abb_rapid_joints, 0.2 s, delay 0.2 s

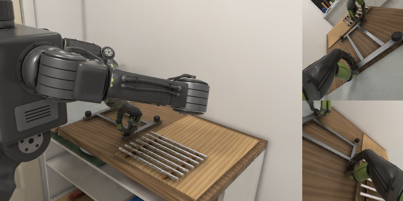R joints 75 32 -101 131 32 -95 108, 380 -77 34, 0 2 -100, 99 -12 0, 19, tips 15 30 124, 24 63 126, 6 64 125, -10 43 56, -22 41 51. L joints 82 32 -98 60 128 -65 -79, 554 152 32, -1 0 -100, 8 100 0, 17, tips 18 -32 123, 24 -64 125, 6 -64 125, -10 -43 56, -22 -42 51. Torso joints 405. Base. Camera -285 -731 524, 72 59 -37, 65 -76 4
T_ROB_R: MoveAbsJ [75.1,32.3,-101.1,130.8,32.4,-95.3,108.4], vmax, fine, tool0;
T_ROB_R: g_MoveTo 18.8;
T_ROB_R: Set_thumb [14.8,29.8,123.7];
T_ROB_R: Set_index [23.9,63.1,125.5];
T_ROB_R: Set_middle [6.3,64.2,125.4];
T_ROB_R: Set_ring [-9.7,42.9,55.8];
T_ROB_R: Set_little [-21.8,41.5,51.0];
T_ROB_L: MoveAbsJ [81.8,32.2,-98.1,60.1,127.6,-64.5,-79.2], vmax, fine, tool0;
T_ROB_L: g_MoveTo 17.4;
T_ROB_L: Set_thumb [17.9,-31.7,123.3];
T_ROB_L: Set_index [24.0,-64.0,125.2];
T_ROB_L: Set_middle [5.6,-64.1,124.6];
T_ROB_L: Set_ring [-10.4,-42.6,56.1];
T_ROB_L: Set_little [-21.9,-41.9,51.3];
Set_torso [404.8];
Set_base [0.0,0.0,0.0];

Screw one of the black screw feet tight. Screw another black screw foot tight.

T_ROB_R: MoveAbsJ [73.2,25.5,-98.7,126.8,37.9,-108.8,123.9], vmax, fine, tool0;
T_ROB_R: g_MoveTo 3.8;
T_ROB_R: Set_thumb [17.4,40.6,120.6];
T_ROB_R: Set_index [22.4,56.0,123.5];
T_ROB_R: Set_middle [6.0,57.1,122.6];
T_ROB_R: Set_ring [-9.8,43.2,55.7];
T_ROB_R: Set_little [-21.5,41.5,51.0];
T_ROB_L: MoveAbsJ [81.1,25.6,-96.3,48.2,128.7,-77.9,-95.8], vmax, fine, tool0;
T_ROB_L: g_MoveTo 1.9;
T_ROB_L: Set_thumb [12.4,-46.2,118.2];
T_ROB_L: Set_index [22.1,-52.0,121.2];
T_ROB_L: Set_middle [6.2,-55.1,120.8];
T_ROB_L: Set_ring [-10.6,-42.9,55.7];
T_ROB_L: Set_little [-21.2,-41.0,51.7];
Set_base [0.1,0.0,0.0];
